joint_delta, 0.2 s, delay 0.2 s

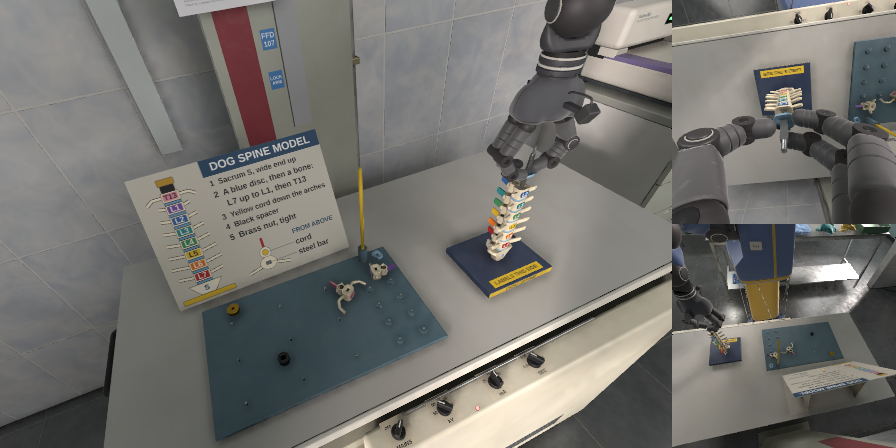R joints 141 52 -131 127 -75 24 82, 592 -335 244, -1 0 -100, 25 97 -1, 12, tips 0 -21 159, 15 18 161, -15 8 159. Torso joints 654. Base. Camera 264 183 616, 69 -27 -67, -44 -89 -9

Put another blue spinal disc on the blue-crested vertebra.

R483503492509516474508488t500503499i500495498m500499500 B500500500
